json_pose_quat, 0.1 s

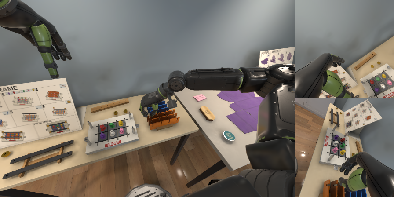R 419 -129 134, -1 -1 -100, 40 92 -1, 12, tips 15 34 124, 24 61 125, 7 60 125, -10 40 66, -21 39 60. L 443 127 424, 0 0 -100, -100 0 0, 96, tips 15 12 123, 21 -106 124, 4 -106 125, -13 -107 122, -28 -104 102. Base. Camera 102 -25 549, 70 -22 -68, -29 -96 0
{"right": {"position": [0.419, -0.129, 0.134], "rotation": [0.003, -0.204, -0.979, 0.005], "gripper": 0.012, "thumb": [0.015, 0.034, 0.124], "index": [0.024, 0.061, 0.125], "middle": [0.007, 0.060, 0.125], "ring": [-0.010, 0.040, 0.066], "little": [-0.021, 0.039, 0.060]}, "left": {"position": [0.443, 0.127, 0.424], "rotation": [0.001, 0.707, -0.707, -0.001], "gripper": 0.096, "thumb": [0.015, 0.012, 0.123], "index": [0.021, -0.106, 0.124], "middle": [0.004, -0.106, 0.125], "ring": [-0.013, -0.107, 0.122], "little": [-0.028, -0.104, 0.102]}, "base": [0.000, 0.000, 0.000]}

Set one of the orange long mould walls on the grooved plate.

{"right": {"position": [0.425, -0.142, 0.132], "rotation": [0.004, -0.280, -0.960, 0.005], "index": [0.024, 0.060, 0.125], "little": [-0.021, 0.039, 0.059]}}
